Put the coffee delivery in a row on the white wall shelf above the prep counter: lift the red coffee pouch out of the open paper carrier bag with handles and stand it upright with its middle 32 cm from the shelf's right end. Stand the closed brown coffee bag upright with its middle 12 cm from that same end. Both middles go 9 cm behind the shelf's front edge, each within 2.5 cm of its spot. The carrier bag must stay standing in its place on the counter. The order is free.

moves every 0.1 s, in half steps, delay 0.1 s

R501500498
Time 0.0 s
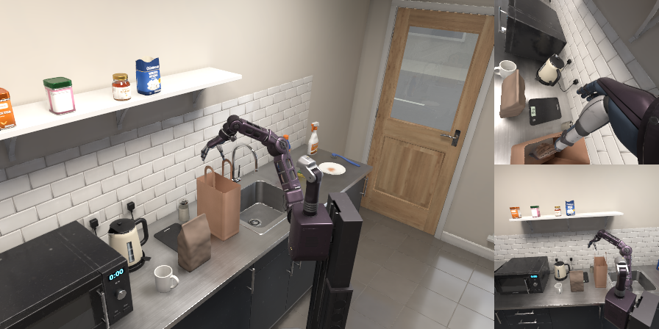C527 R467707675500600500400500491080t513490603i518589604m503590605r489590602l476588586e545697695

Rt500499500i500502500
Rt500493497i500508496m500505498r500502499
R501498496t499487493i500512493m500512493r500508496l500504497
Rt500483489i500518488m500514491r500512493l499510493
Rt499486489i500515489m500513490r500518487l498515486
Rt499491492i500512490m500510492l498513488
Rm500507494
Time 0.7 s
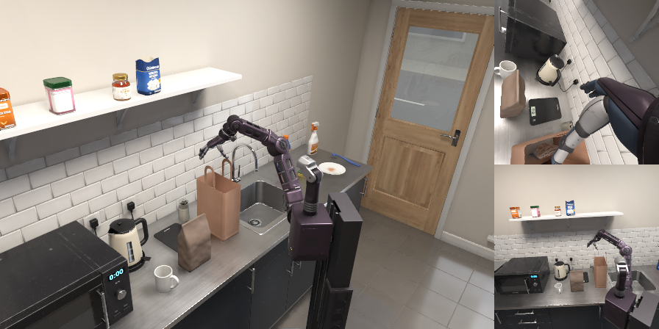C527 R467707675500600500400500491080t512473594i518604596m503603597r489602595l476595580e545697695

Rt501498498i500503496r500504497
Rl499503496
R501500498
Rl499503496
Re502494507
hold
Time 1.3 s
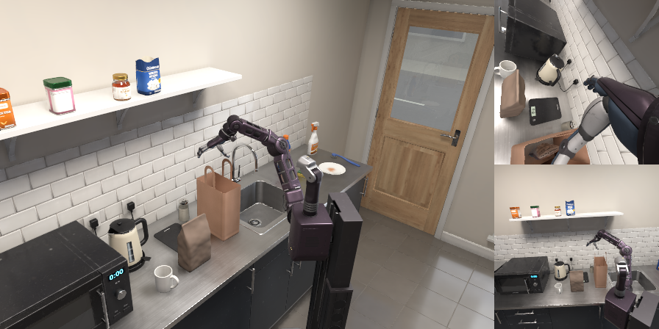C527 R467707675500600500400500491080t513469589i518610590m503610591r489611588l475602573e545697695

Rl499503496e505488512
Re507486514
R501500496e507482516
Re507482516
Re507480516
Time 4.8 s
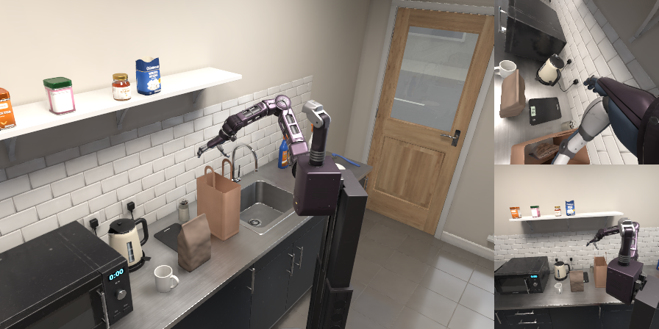C527 R467707675500600500400500491080t513469589i518610590m503610591r489611588l474605570e547650713

hold
R507510492487502502500
R515526486473504503500
R523544483461506503500
R528556477451508505500
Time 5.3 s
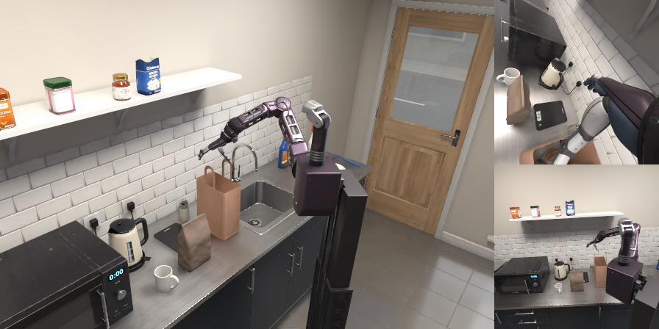C527 R469711673498599487400497493080t513469589i518610590m503610591r489611588l474605570e548653716

R534564466444508504500
R538570459439506503500
R536574455439506500500
R535576451440508499500e522652542
R533574449446508498500e526670528
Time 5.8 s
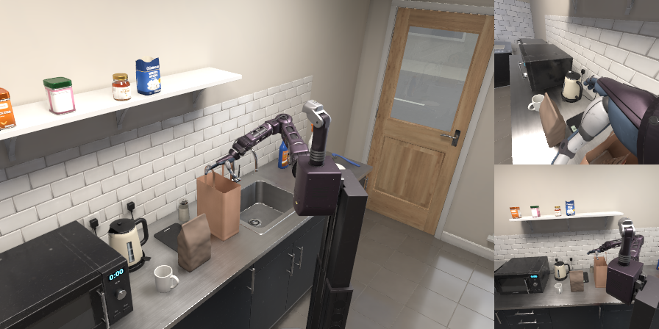C527 R477728663493580440400493502080t513469589i518610590m503610591r489611588l474605570e553680731

R529572451449508498500e536684504
R525580453448512500500e549696479
R520586452446516498500e560690454
R510594461449522501500e570678428
R498602469451530502500e575662406
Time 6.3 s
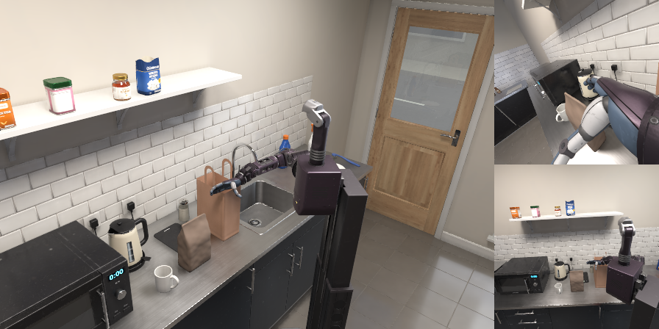C527 R483747650484543411401497516080t513469589i518610590m503610591r489611588l474605570e564727729

R482606482455536506500e568638393
R468606491461538509500
R456602502467540511500
R451596508471542512500
R452584509475538513500
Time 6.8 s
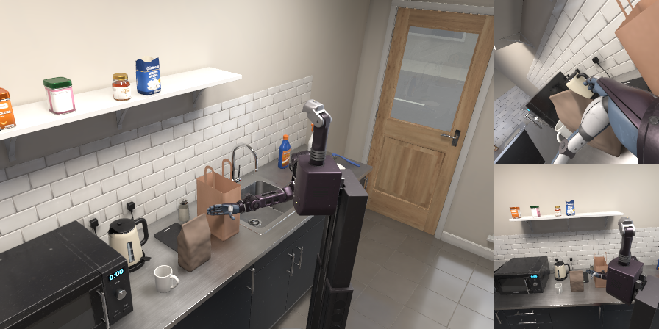C527 R475773648453508412412500547080t513469589i518610590m503610591r489611588l474605570e577761702

R458568506481532513500
R462554507485526511500
R468546507488524508500
R474538506491520508500
R479532503492516506500
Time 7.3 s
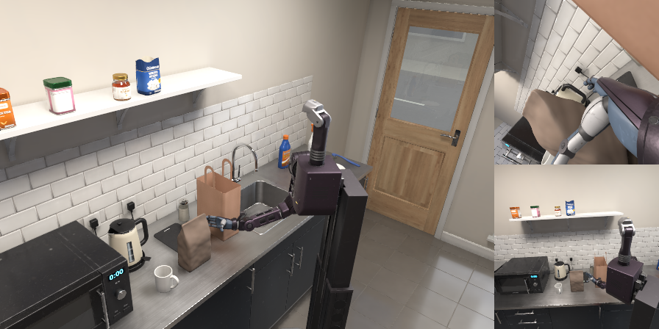C527 R465788651433489427426500568080t513469589i518610590m503610591r489611588l474605570e572771683

R486520501495510506500
R493508499
R497502500500502500500
hold
R501498498
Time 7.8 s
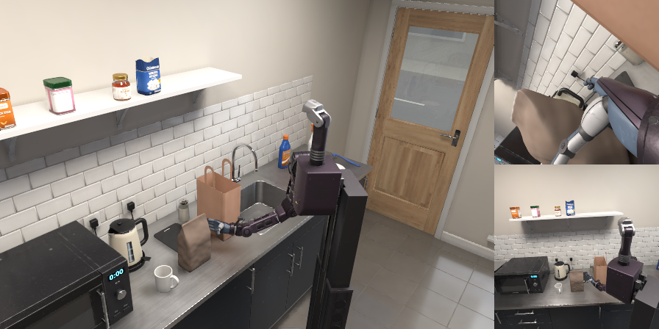C527 R462792652429484432431500572080t513469589i518610590m503610591r489611588l474605570e567773678

R498500496
R489508485496502505500
R480516477492504509500
R474522469489506509500
R472522468489508509500
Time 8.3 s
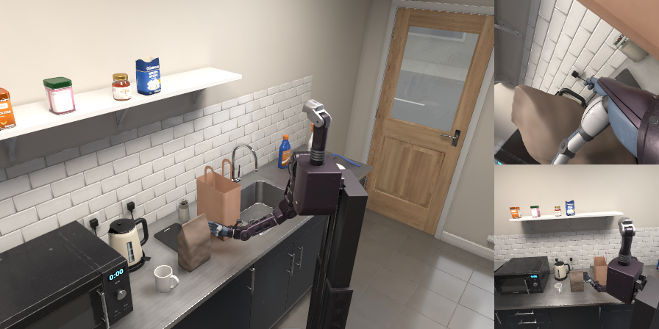C527 R459794649428479434432500573080t513469589i518610590m503610591r489611588l474605570e564774675

R478518470492506509500
R484512476495504506500
R492506488497502503500
R498502496
hold
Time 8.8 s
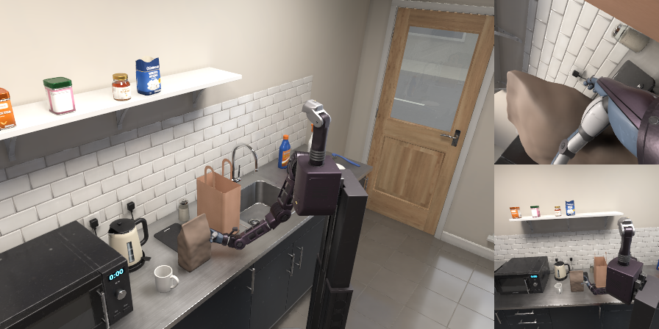C527 R455797644427471438435500576080t513469589i518610590m503610591r489611588l474605570e553773666

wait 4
R501498496
hold
hold
Rt500501501i500498502m500498502r500497502l501498503
Rt500505504i500495504m500495504r500494504l502496505
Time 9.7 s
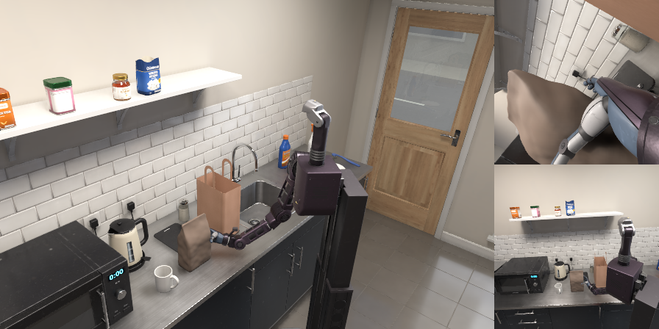C527 R455797644427471438435500576080t513469589i518610590m503610591r489611588l474605570e553773665

Rr500494504
Ri500495504m500495504r500495504l501496505
Rt500498498i500496504m500496504r500496503l501495505
Ri500496503m500496503r500496503
Ri500495504m500495504r500496503l501496504
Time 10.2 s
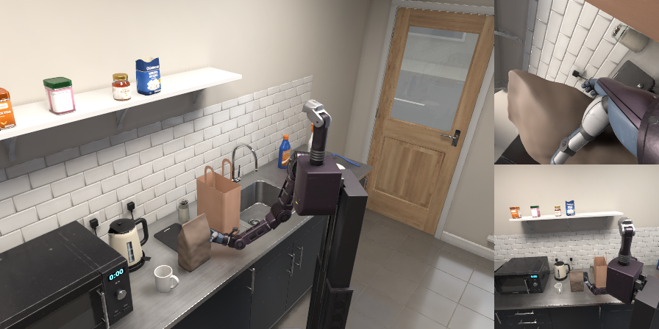C527 R455797644427471438435500576080t513472592i518603596m503603597r489603593l476599577e553773665

Ri500493504m500495504r500496503l500496504
Rm500495503r500496503l500496504
Ri500494504m500494504r500496503l500496503
Ri500496503m500494503r500495503l500494504
Ri500495503m500495503r500495503l500492505
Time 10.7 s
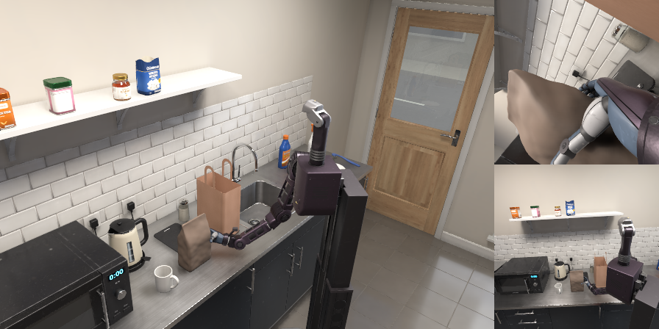C527 R455797644427471438435500576080t513470590i517595601m503596602r490597598l477591583e553773665

Ri500492503m500494502r500495503
Rm500495502r500495503l499500500
Rm500495501r500495502
Rm500496500r500494501
Ri500492501m500495500r500495500l500502499
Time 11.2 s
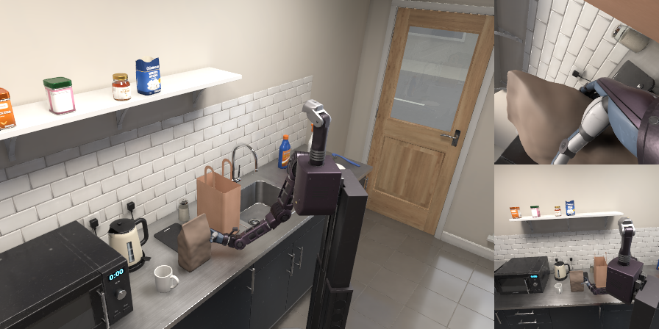C527 R455797644427471438435500576080t513469589i517587605m503588605r490590602l477585587e553773666

Rm500495500r500495500
Rm500494501r500495500
Ri500501500m500495500r500495500
Rm500495500r500495500
Rm500496500r500495500
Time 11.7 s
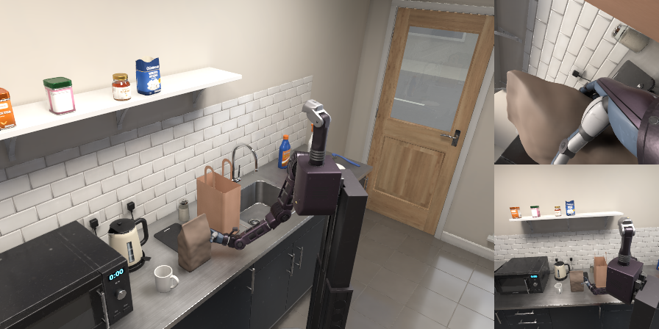C527 R455797644427471438435500576080t513469589i517583605m503581605r490581602l477587586e553773665

Rt500506504i500492501m500498500r500495500
Rt500517510i500484501m500494500l500499501
Rt501527514i500477500m500490499l500498501
Rt501526513m500488499
Ri499477500m500487499r500499500l500501500
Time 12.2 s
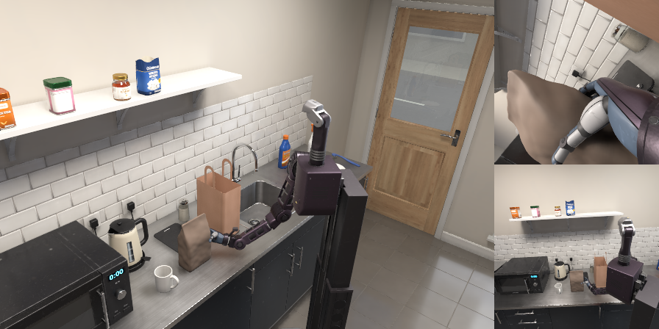C527 R455797644427471438435500576080t512477595i518580605m503578605r490576602l477586587e553773665

Rt501521507i499475499m501489499r500498500
Rt501529506i498467494m501482498r500487500
Rt500530503l500498501
Rm502484498l500498501
Rt501531503r500495499l500497501
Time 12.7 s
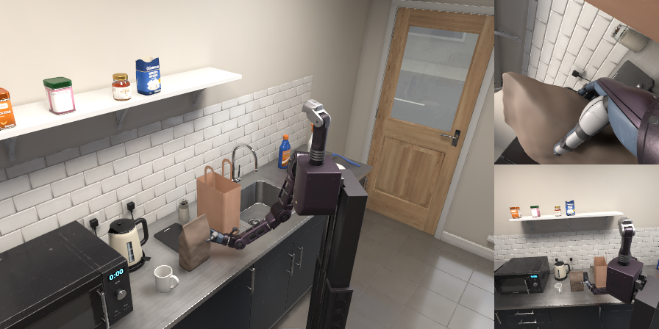C527 R455797644427471438435500576071t512486602i518571606m502568605r490566602l477584588e553773665

Rm502488498r500495499l500497501
Rl499497501
Rl499497501
Rm502490499l499497501
hold
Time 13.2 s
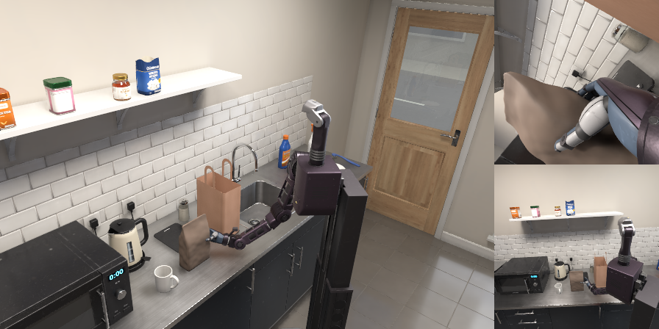C527 R455797644427471438435500576066t512489603i518569606m502566605r490565602l477576591e553773666

hold
R501488496499500502500
R501476496
R500462497497500503500
R503454500496500505500t502528502r500496500l499500500
R503452500495500506500
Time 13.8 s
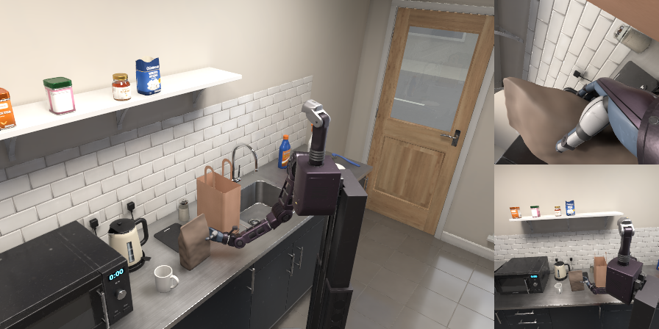C527 R455794643427471438435500576064t510489602i517568606m501565605r489564602l478575592e555774666

R503452497493500508500i500478495m503493500l496498501
R501452496493500508500
R501458496492500506500
R501472498
R504488498496500505500t505528502
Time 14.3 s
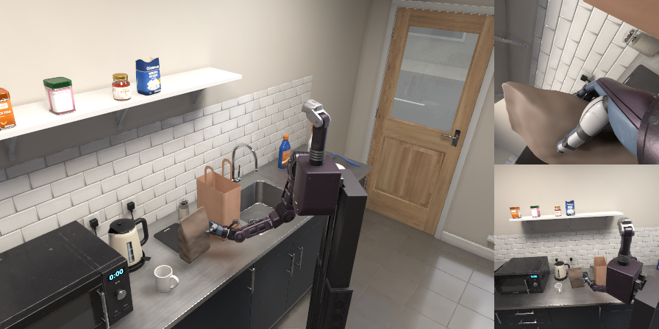C527 R454783644428467439435500576064t509489602i518567606m502565605r489564602l477576592e559774667

hold
hold
hold
R503476497496498502500
R504456501496496502500
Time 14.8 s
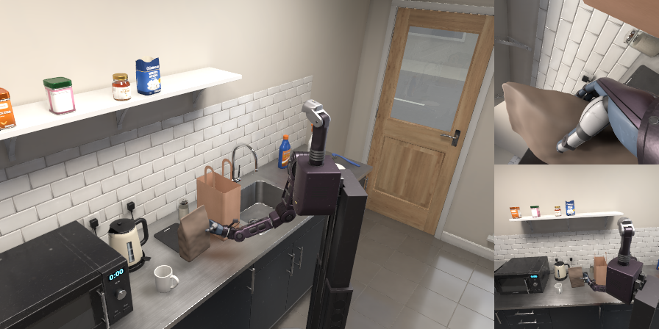C527 R455782644429466439435500576064t509489602i518567606m502565605r489564602l477576592e560774667

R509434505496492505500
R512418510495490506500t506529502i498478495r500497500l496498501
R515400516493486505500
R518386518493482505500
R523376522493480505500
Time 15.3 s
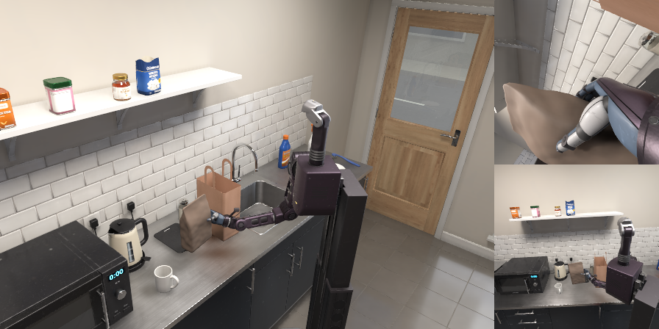C527 R456766646434464434429500571064t510489603i517568606m502565605r489564603l476576592e565774673

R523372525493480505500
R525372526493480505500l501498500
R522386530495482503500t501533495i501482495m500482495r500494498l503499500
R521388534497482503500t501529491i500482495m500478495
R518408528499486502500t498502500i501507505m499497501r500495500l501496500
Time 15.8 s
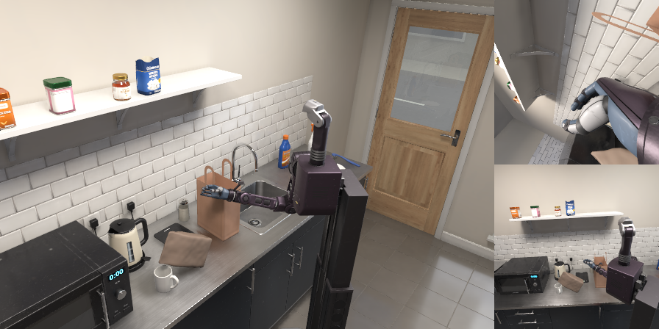C527 R463734653447459426418501557016t515521604i517544601m504555604r489560602l476573592e567771684

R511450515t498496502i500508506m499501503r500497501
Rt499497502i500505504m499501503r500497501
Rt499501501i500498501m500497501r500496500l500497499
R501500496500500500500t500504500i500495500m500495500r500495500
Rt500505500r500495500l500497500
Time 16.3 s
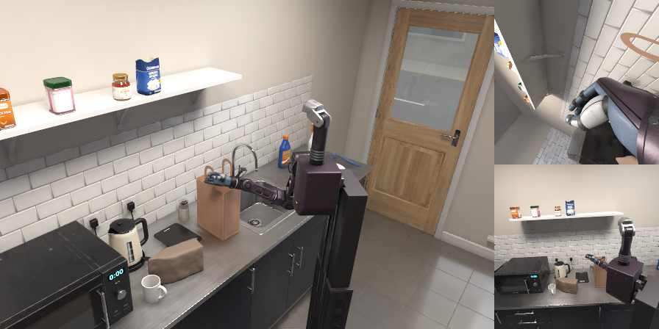C527 R466722657452458423415501552005t513527604i518545606m503545605r489554602l477569592e566769688

Rt500501500i500501500m500502500r500498500l499490500
R494508492505502497500t500487500i500518500m500519500r500512500l500497500
R484520481514506493500t500474500i500528501m500531501r500520501l500510500
R476532469522510487500t500466500i500532501m500535500r500528501l498524496
R471542460526512482500t500464496i500540494m500535497r500534496l500528489
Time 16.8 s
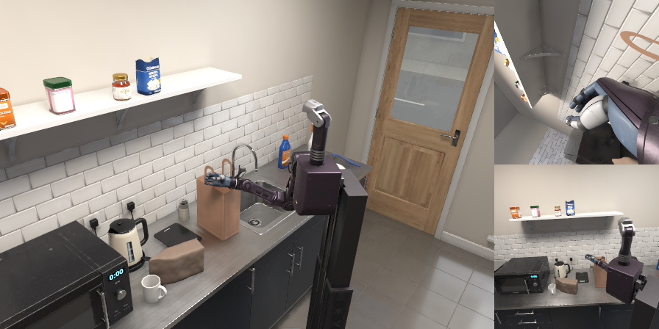C527 R464724656450463422416501554025t513520605i518556606m503559606r489560602l477565592e565770686

R468546457528512482500t500468491i500540485m500535488r500540486l497530479
R468550457530510481500t499472485i500529486m500529486l499521482e480508456
R468550457530510481500i500516489e477502475
R467550459528508479500t500490492i500508494m500509494r500508494e473500485
R468550457528508479500r500504497e471498488
